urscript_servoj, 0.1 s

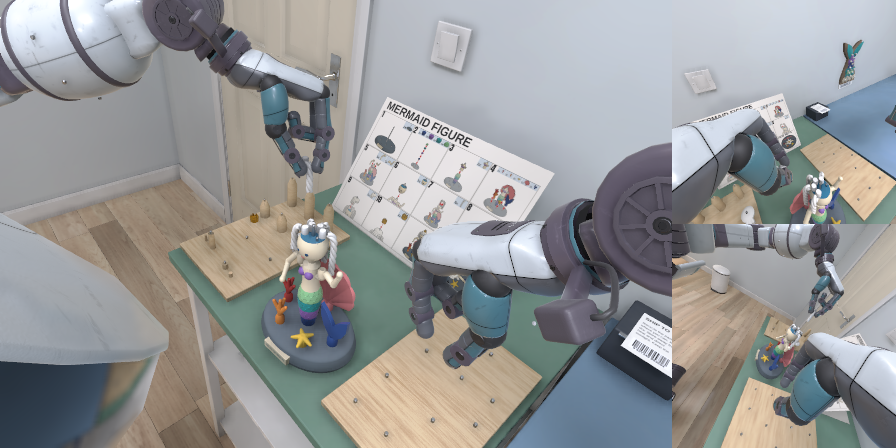R joints 149 55 -88 128 116 -62 -4, 518 -59 272, 0 -2 -100, 19 98 -2, 8, tips 21 38 153, 23 78 155, 9 54 92. L joints 141 81 -79 126 104 -63 40, 592 250 308, -5 -42 -91, -96 28 -7, 0, tips 21 -46 153, 25 -71 155, 9 -55 79. Torso joints 292. Camera 239 -167 609, 57 56 -60, 74 -67 8
servoj([2.6085, 0.9635, -1.5437, 2.2408, 2.0330, -1.0832, -0.0765]) # right
rq_move(239) # right
set_thumb([0.021, 0.038, 0.153]) # right
set_index([0.023, 0.078, 0.155]) # right
set_middle([0.009, 0.054, 0.092]) # right
servoj([2.4575, 1.4164, -1.3730, 2.2030, 1.8109, -1.0938, 0.7024]) # left
rq_move(255) # left
set_thumb([0.021, -0.046, 0.153]) # left
set_index([0.025, -0.071, 0.155]) # left
set_middle([0.009, -0.055, 0.079]) # left
set_torso([0.292])

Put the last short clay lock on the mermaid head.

servoj([2.6080, 0.9645, -1.5436, 2.2413, 2.0329, -1.0824, -0.0771]) # right
servoj([2.4571, 1.3498, -1.3391, 2.2595, 1.7861, -1.0876, 0.8061]) # left
set_thumb([0.023, -0.056, 0.150]) # left
set_index([0.026, -0.061, 0.152]) # left
